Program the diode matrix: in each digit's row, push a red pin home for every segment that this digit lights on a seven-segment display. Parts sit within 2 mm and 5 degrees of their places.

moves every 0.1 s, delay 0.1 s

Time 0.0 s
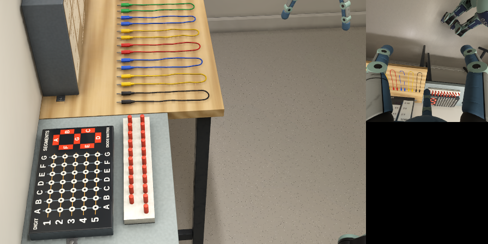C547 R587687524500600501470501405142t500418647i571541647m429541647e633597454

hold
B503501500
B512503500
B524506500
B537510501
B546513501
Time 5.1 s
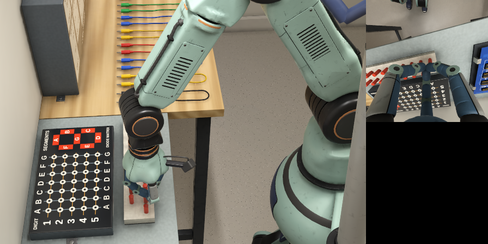C547 R487741425501600500437501423004t500486643i508503643m493503643e537607437

R500504499
hold
hold
R499500500500501500500
R498501498
R498501497
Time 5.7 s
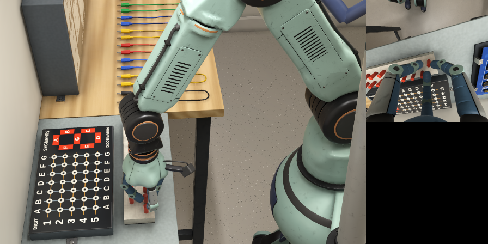C547 R487742424500600500435500424018t500482647i515509647m485508647e535609437

R498500498
R499500499
hold
hold
R500509500t500506500i495497500m505497500
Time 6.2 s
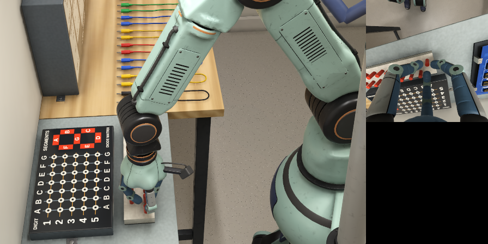C547 R486743423500600500435500424018t500482647i515509647m485508647e534609436

R500516500
R499512500t500506500
R500505500t500503498i496498498m504498498
R500502500t500508496i490494494m510494494
R500500500t500513493i484490489m516491489
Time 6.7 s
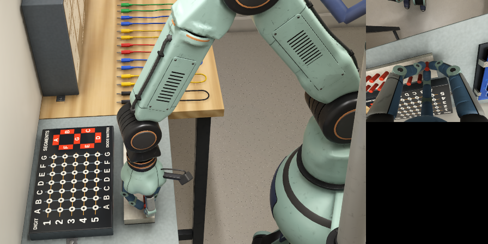C547 R486747423500600500435500424008t500488646i510506647m489506647e531611435

R500491500t500515492i481489487m519489487
R500481501t500516491i479488486m521488486
R499479502i479488486
R495482506
R485486519
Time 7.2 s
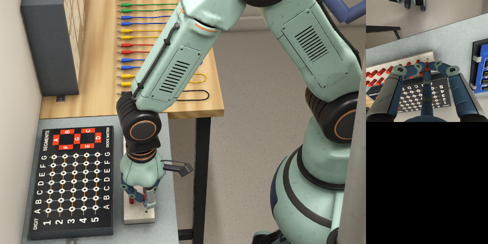C547 R485740424500600500435500424005t500490646i509505646m491505646e535608436

R475491531
R469497538i481489487m519489487
R466500541
R466503542
R467505541
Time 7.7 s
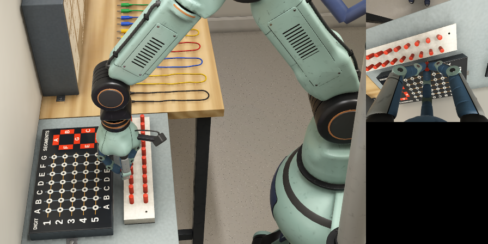C547 R470737442501600500435500424005t500490646i509505646m491505646e531611443

R468506541
R470506538
R477505529
R485503518
R493501509
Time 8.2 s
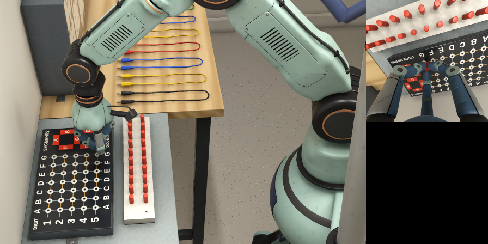C547 R455740462501600500435500424005t500490646i509505646m491505646e521620452

Rt500514492m518490488
hold
hold
R500503500
R499506500
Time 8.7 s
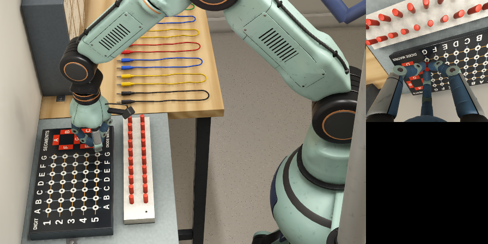C547 R454740463500600500435500424005t500489646i509505646m491505646e520621453

R499508500
R500508500
R500511500
R500515500
R500514500
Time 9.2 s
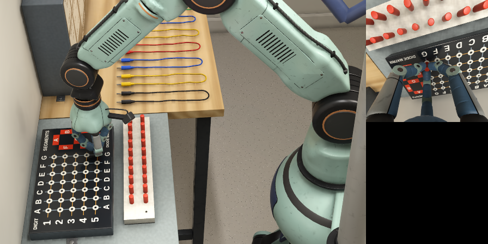C547 R454745463500600500435501424005t500490646i509505646m491505646e518623453

R500510500t500515492m519489487
R500505500t500517491i479488486m521488486
R500500500t500517490i478488484m522488484
R500499500t500518490
Rt500517490
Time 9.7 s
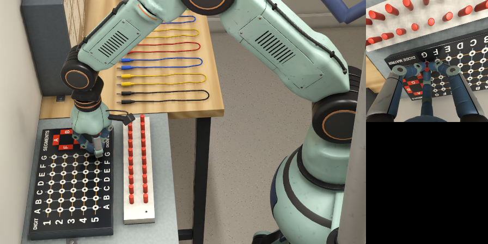C547 R454745463500600500435501424004t500489646i509505645m491505645e517624453

Ri478488485m521488485
hold
Rt500513493i484491489m516491489
Rt500504498i494497497m506497497
Rt500499500i501500500m499501500
R500499500t500497500i502501500m497502500
R500496500t500496500i503502500m497502500
R500488500
R501481499
R506483492t500499500i502501500m498501500
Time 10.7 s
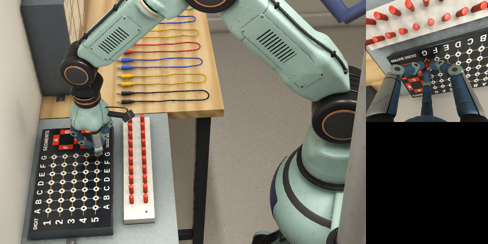C547 R454741463500600500435500424013t500485646i513507646m488507646e519623453

R512490482t500499500
R519497471t500498501m498501501
R525502463i501501501
R528505460
R528507460
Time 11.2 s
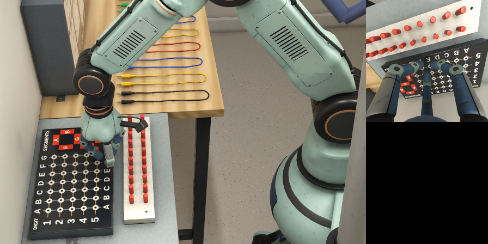C547 R464738449500600501435500424017t500483647i514508646m485509647e525616448

R527508461
R525508464
R519506473
R513504482
R506502491
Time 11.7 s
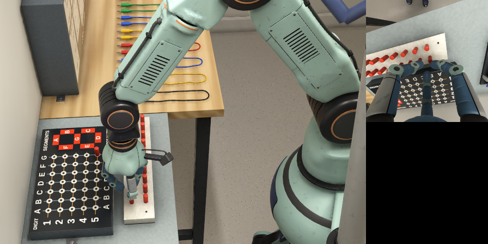C547 R476742431500600501435500424018t500483647i515509647m485509647e530612439

hold
hold
hold
R500509501t500506500i495497500m505497500
R500516501
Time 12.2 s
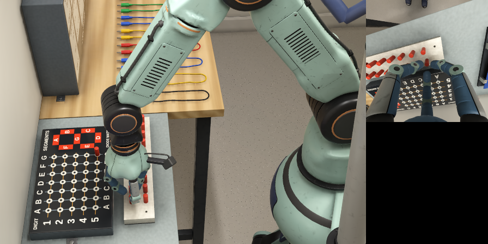C547 R477743429500600500435500424018t500483647i515509647m485509647e530612438

R499513501t500506500
R499506500t500503499i496498498m503498498
Rt500508496i489494494m510494494
R501500500t500513492i483490489m517490489
R500492500t500513492i483490489
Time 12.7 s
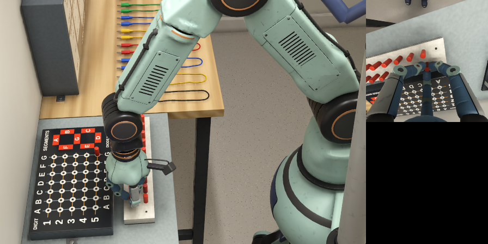C547 R477747430500600500435500424006t500489646i510506646m490506646e527614438

R499483500
R499481502t500513493i483490488m517491489
R496484506t500514493i482489488m519490488
R486489517t500514492i481489487m519489487
R477495527
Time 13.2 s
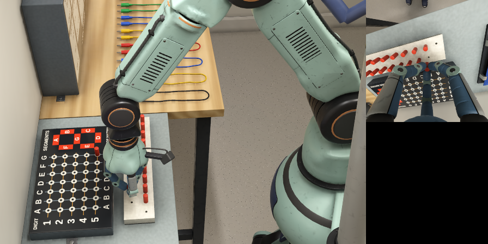C547 R476740432500600500435500424005t500490646i509506646m491505646e531611439

R471499535m519490488
R470502536
R470504537
R472504534
R479503526
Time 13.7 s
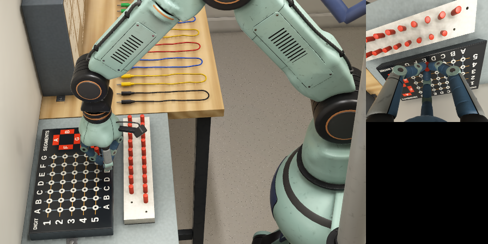C547 R460740451501600500435500424005t500490646i509506646m491505646e524617447

R487503516
R494501508
Ri482489488m518490488
hold
hold
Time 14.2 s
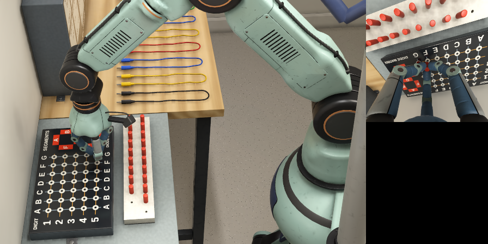C547 R455741457500600500435500424005t500490646i509506646m491505646e520621450

R499501499
R498502499
R499502499
R500503500
R500505500
R500507500
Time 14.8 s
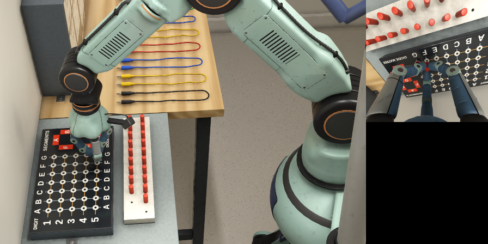C547 R455742457500600500435500424005t500490646i509506646m491505646e519621450

R500511500
R500514500
R500514500
R500511500
R500505500t500516491i480488486m520489486
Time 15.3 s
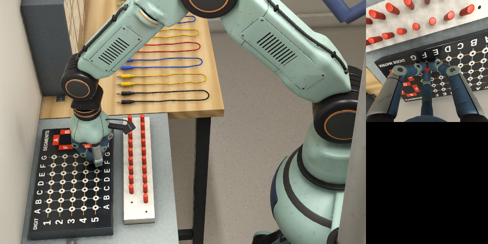C547 R455746457500600500435500424004t500490645i509505645m491505645e517623450

R499499500t500517490i478487484m521488485
R499499500t500518490i477487484m522487484
hold
Rm522488484
Ri478487484
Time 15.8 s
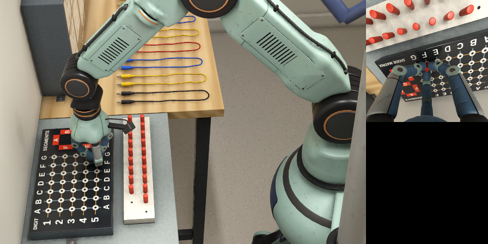C547 R455745457500600500435500424004t500490646i509505646m491505645e517623450

Rt500514492i483490488m517491489
R500500500t500505498i494496497m506497497
Rt500499500i501501500m499500500
R500499500t500497500i503502500m497501500
R500496500t500496500i503502500m497502500
R500488500
R501482499t500498500i502501500
R509484493t500498500i502501500m498501500
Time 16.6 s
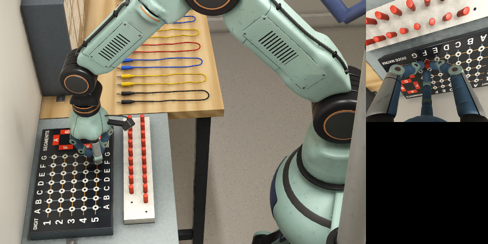C547 R455741457500600500435500424013t500485646i513507646m487507646e519622450

R518490484
R529496475m498501501
R537501468
R541505466t500499501m499501501
R541507466
